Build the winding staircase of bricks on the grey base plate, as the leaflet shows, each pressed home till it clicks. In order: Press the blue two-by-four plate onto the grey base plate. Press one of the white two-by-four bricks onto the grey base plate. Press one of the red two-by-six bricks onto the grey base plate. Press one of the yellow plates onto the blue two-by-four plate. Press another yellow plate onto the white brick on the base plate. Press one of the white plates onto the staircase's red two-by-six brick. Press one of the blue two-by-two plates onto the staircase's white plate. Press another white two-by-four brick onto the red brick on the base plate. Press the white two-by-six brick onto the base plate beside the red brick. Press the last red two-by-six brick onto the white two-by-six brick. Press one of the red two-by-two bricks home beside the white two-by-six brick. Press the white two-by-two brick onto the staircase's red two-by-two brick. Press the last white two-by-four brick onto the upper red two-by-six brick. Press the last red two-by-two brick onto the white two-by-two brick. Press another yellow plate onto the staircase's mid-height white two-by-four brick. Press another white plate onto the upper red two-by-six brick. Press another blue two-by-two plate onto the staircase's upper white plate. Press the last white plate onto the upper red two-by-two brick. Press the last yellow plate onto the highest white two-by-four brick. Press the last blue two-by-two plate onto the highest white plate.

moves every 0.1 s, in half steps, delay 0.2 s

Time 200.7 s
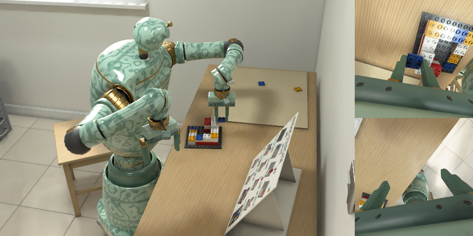C534 R476732538499600500415499448110e410706532 L532766634500600500401500510031e555714704

L485508485
hold
hold
L500500502
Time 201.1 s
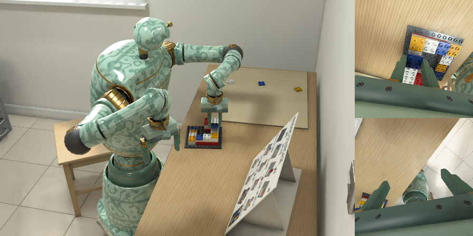C534 R476732538500600500415500448110e410706532 L527767630500600499401500510031e554716698

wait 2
L500502502
L500508502500500502500
L498516502
L498518502
L500512502
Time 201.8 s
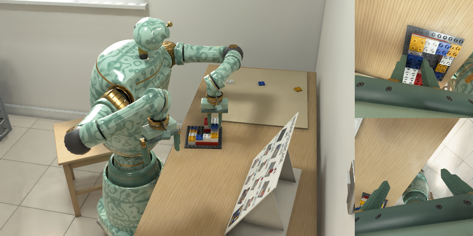C534 R476732538500600500415500448110e410706532 L527769630499600499401499511031e554718699

L500506502
L500504502
hold
L500504500
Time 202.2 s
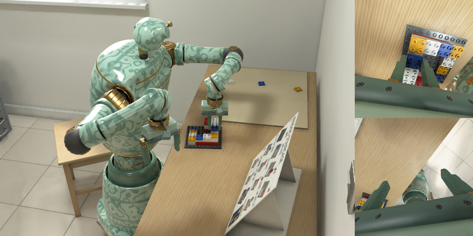C534 R476732538500600500415500448110e410706532 L527771630499600499401499510031e554719699

L500506500
L498510502
L498516502
L498520502
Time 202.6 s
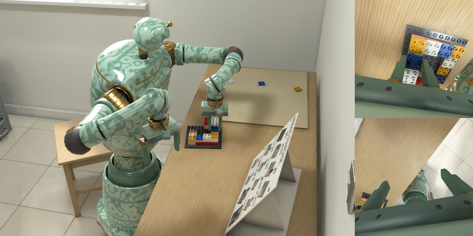C534 R476732538500600500415500448110e410706532 L527772630499600499401499510031e554719699

L500516502
hold
hold
hold
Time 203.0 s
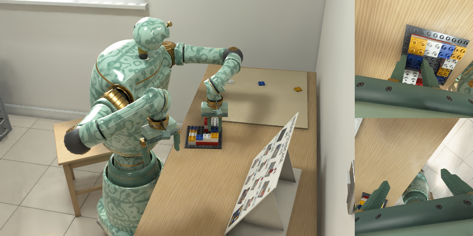C534 R476732538500600500415500448110e410706532 L527773630499600499401499511031e554720699

L500508502
L500500502502500500510
L500500502502500500509
hold
L498498500
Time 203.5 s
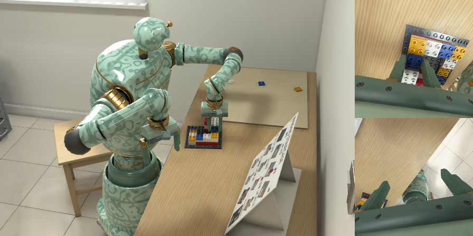C534 R476732538499600500415500448110e410706532 L527773630499600499401499511040e554720699

L498494500
L498482500
L500470504
L503468512
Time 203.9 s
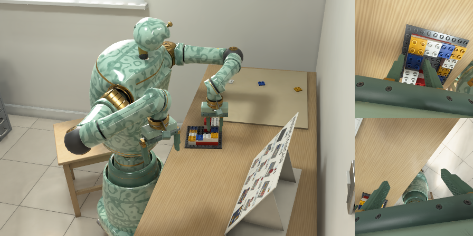C534 R476732538500600500415500448110e410706532 L527772630499600500401499510040e554719699

L509474526500498500506
L519484555500492500500
L528490584500486500500
L533494600500476500500
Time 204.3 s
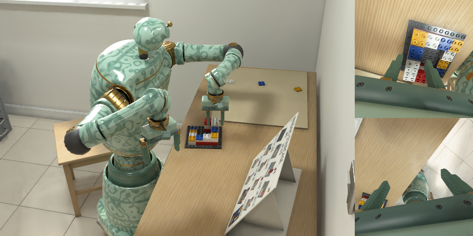C534 R476732537500600500415500448110e410706532 L530766638499600499400499507046e555715705

L533498604502468500500
L533500604502464500500
L531500604502464500500
L531498606502464500500
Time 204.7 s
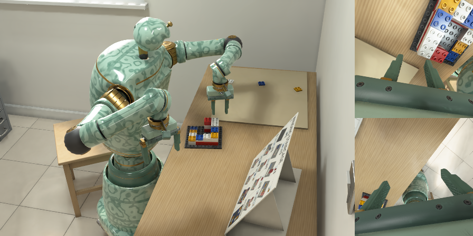C534 R476732537500600500415500448110e410706532 L538766660499600499401499484046e555716729

L529498606502464500500
L529500606502464500500
L527500607502464500500
L527500605502464500500
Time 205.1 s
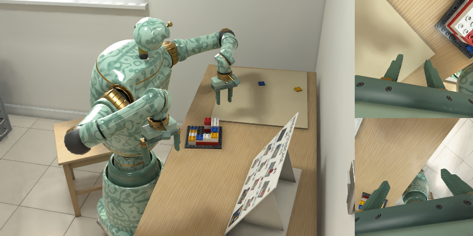C534 R476732538500600500415500448110e410706532 L544766682500600499409499459046e548717753

L525500605502464500500
L523500607502464500500
L523500607500464500500
L523500607500464500500
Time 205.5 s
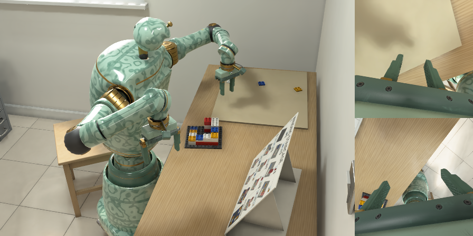C534 R476732538500600500415500448110e410706532 L549766702499600500421499439046e533718773

L523500607502464500500
L521500607502464500500
L519500607502464500500
L519504607502466498500
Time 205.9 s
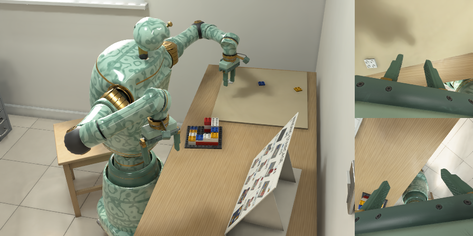C534 R476732538500600500415500448110e410706532 L555766727499600499442499419046e515719786

L517512607502468498500
L515524601502478500500
L514536589502488500500e455504514
L509540559e472508509
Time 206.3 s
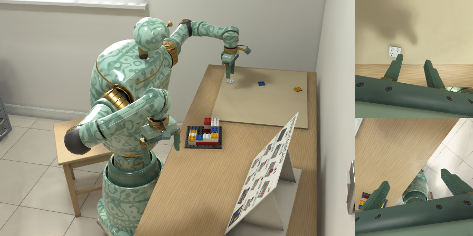C534 R476732538500600500415500448110e410706532 L558768746500600499458499409046e501719792

L505536528
L501520510
hold
hold
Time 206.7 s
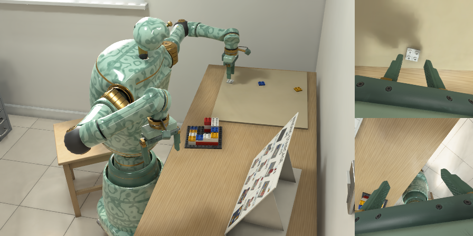C534 R476732538500600500415500448110e410706532 L559775754500600500459500409046e497720793

hold
L500506502
L500514502
L500526502
L500534502
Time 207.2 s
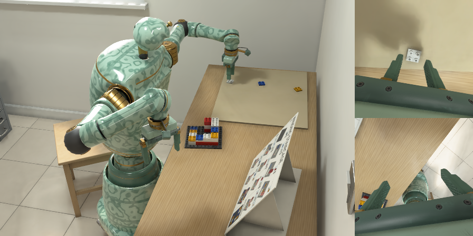C534 R476732538500600500415500448110e410706532 L559777755500600500459500409046e497720793

L498528502
L500518500
L500508500
hold
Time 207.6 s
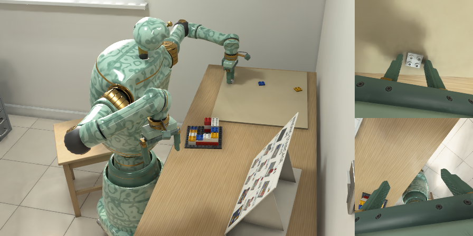C534 R476732538500600500415500448110e410706532 L559783755500600500459500409046e497720793

hold
L498500500500500500474
hold
hold
L500498500
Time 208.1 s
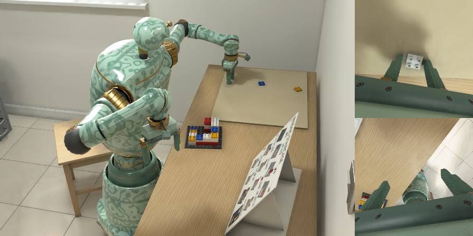C534 R476732538500600500415500448110e410706532 L559783755500600500459500409031e497720793

L500496500
L500482500
L500464494
L499440474
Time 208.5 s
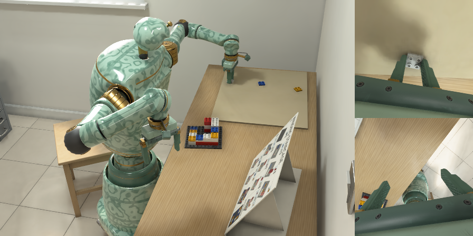C534 R476732538499600500415500448110e410706532 L559782755500600500459500409031e497720793

L500426452
L498434426500496500500
L497452404500494502500
L493472392500492502500
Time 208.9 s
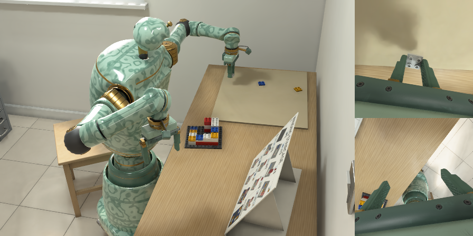C534 R476732538500600500415500448110e410706532 L559768745501600500461500408031e502719791

L490488389500490500500
L486496391498490500500
L482498391498490500500
L476500389498490500500e579496444
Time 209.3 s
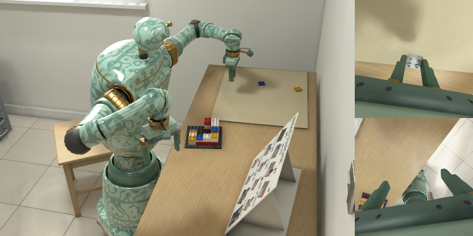C534 R476732538499600500415499448110e410706532 L557764719500600500468500405031e519719784

L472500390498490500500
L469498392498490500500
L463500394500490500500
L459500394500490500500
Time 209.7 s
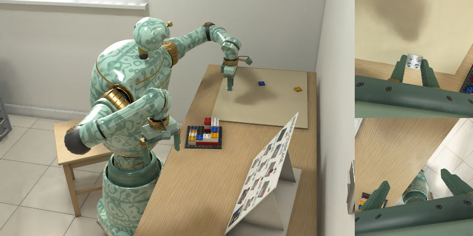C534 R476732538499600500415499448110e410706532 L551764699500600500474500403031e536718770

L455500396498490500500
L451500397498490500500
L447500399498490500500
L443500403498490500500
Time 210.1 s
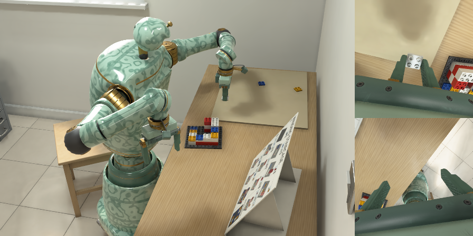C534 R476732538499600500415499448110e410706532 L540764674500600500482500402031e550720748

L439502405498490500500
L437504409498492502500
L438504415498494502500
L451508437
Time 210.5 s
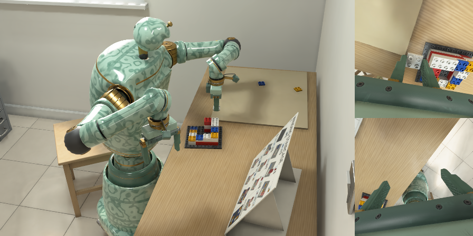C534 R476732538499600500415499448110e410706532 L527765654499600500489500401031e556722723

L468510460
L485506481498500500500
hold
L498500500
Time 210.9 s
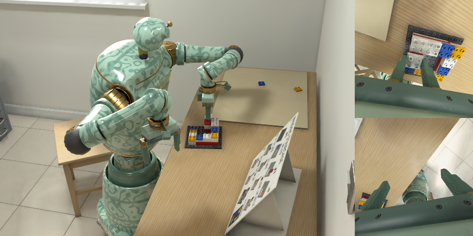C534 R476732538499600500415500448110e410706532 L521766647499600500489500401031e556724711

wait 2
L500502502
L500506502498498500500
L500506502
L498506500
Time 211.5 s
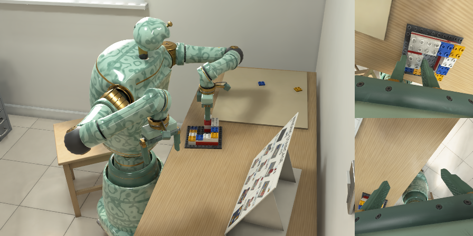C534 R476732538500600500415500448110e410706532 L521767647499600499489499401031e556724711

L498506500
L500508500
L500510502
L500516502
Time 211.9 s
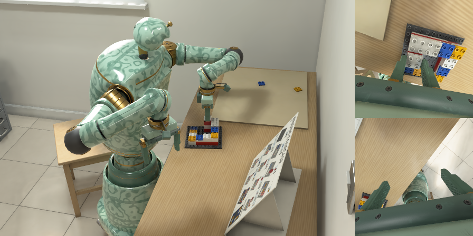C534 R476732538500600500415500448110e410706532 L521768647499600499490498400031e556725711

L500520502
L500516500
hold
hold
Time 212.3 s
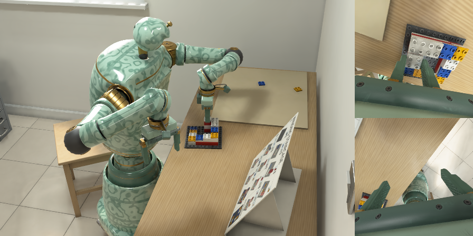C534 R476732538500600500415500448110e410706532 L521770647499600498490498401031e556726711

L500506500
L500500500500500500510
L500500500500500500509
hold
L498498502
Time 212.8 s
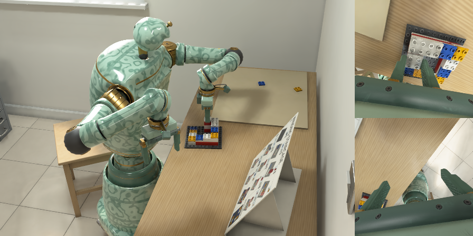C534 R476732538499600500415500448110e410706532 L521770647499600498490498401041e556726711

L500494502
L500484502
L502472502500500498500
L513472511502500496500
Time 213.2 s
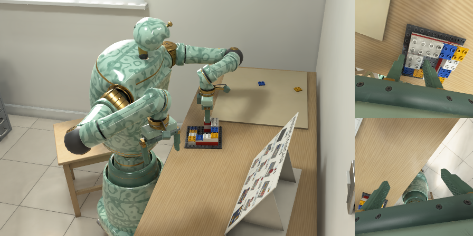C534 R476732538500600500415500448110e410706532 L521768647499600498490498400040e556725711

L533478522502500494506
L558486539502498492500
L579492554502496492500
L589496561502494492500
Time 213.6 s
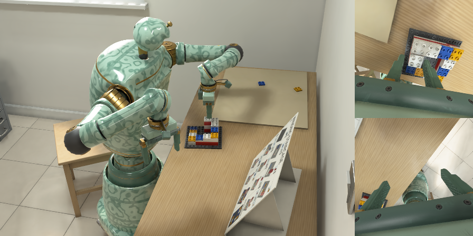C534 R476732537500600500415500448110e410706532 L528764651504600500491500400046e556720717

L591496563503492490500
L591498563503490488500
L591498561503490488500
L593500561503490490500
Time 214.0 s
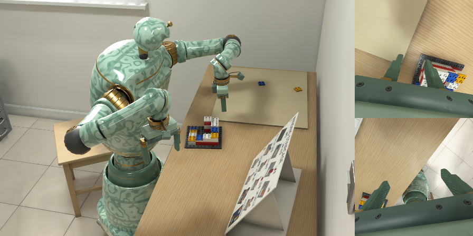C534 R476732538500600500415500448110e410706532 L548763664510599501496502400046e554716735

L593498563503490488500
L593498563503490488500
L593498561503490488500
L593498561501490488500
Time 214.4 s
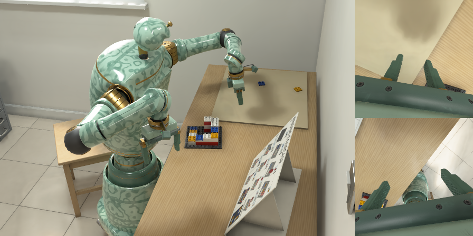C534 R476732538500600500415500448110e410706532 L568763677517598504504503400046e550715748

L593498561501492488500
L593498563501492488500
L593498563501490488500
L593500561501490488500
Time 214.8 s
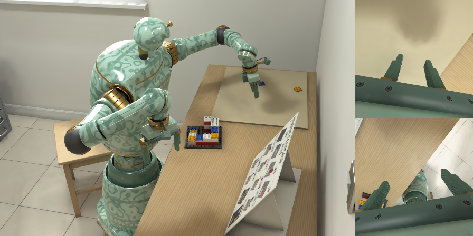C534 R476732538500600500415500448110e410706532 L585763689523597506510503401046e546715755

L593500561501490488500
L595498561501490488500
L595496561501492486500
L593498561501492486500
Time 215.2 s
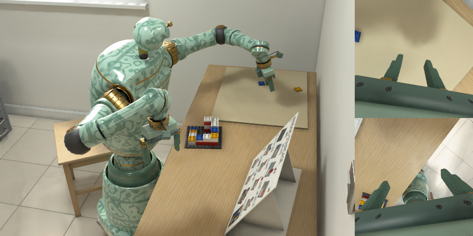C534 R476732538500600500415500448110e410706532 L605763702530595508517503402046e545716757

L593500561501490488500
L593506559501492488500
L593514559501494486500
L583532552503496486500
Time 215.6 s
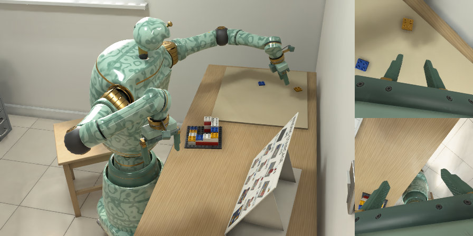C534 R476732538500600500415500448110e410706532 L628763716538592510524501403046e547718753

L570548546503498488500
L545548526503500490500
L521538511
L506520500
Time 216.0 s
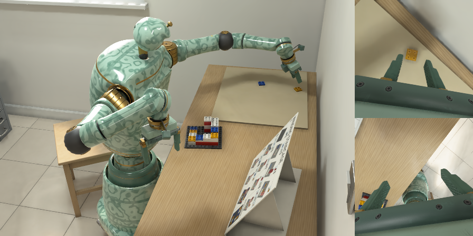C534 R476732538499600500415500448110e410706532 L642772726544589512526500404046e550723747

L500506498
L500500498500500498500
L500500500
hold
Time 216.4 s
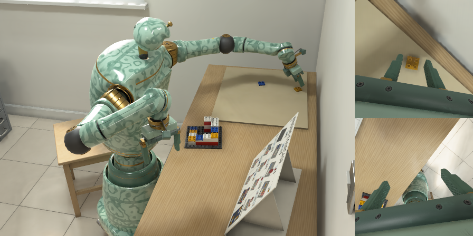C534 R476732538500600500415500448110e410706532 L643775726545588513526500404046e550724747

hold
L500504498
L500514498
L500524498
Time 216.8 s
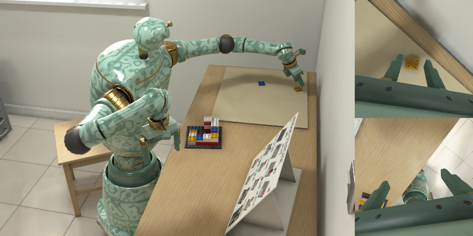C534 R476732538500600500415500448110e410706532 L643775726545588513526500404046e550725747

L500532500
L498528502
L498518502
L498508500
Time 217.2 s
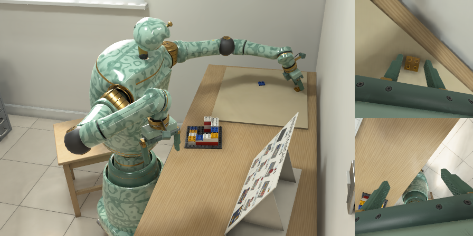C534 R476732538499600500415500448110e410706532 L643782726545588513526500404046e550727746

hold
hold
hold
L500498502500500500474
hold
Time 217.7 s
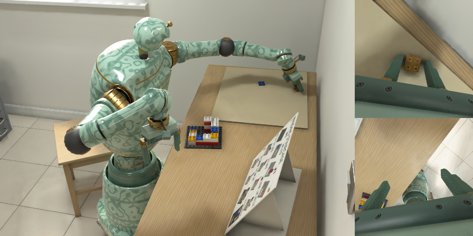C534 R476732538499600500415500448110e410706532 L643783726545588513526500404046e550728746

hold
hold
L494494498
L488488491
